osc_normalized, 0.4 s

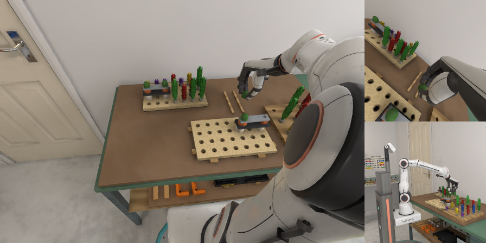R 548 -176 163, 6 1 -100, 98 17 6, 17, tips 21 46 176, 34 84 178, 9 85 178, -15 61 80, -31 60 72. Base. Camera 18 148 629, 65 -6 -76, -10 -100 0

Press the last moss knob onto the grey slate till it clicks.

[-0.495, -0.247, 0.063, 0.000, 0.000, 0.000, 0.97, 0.000, 0.000, 0.000, 0.000, 0.000, 0.000, 0.000, 0.000, 0.000, 0.000, 0.000, 0.000, 0.000, 0.000, 0.000, 0.000, 0.000, 0.000]
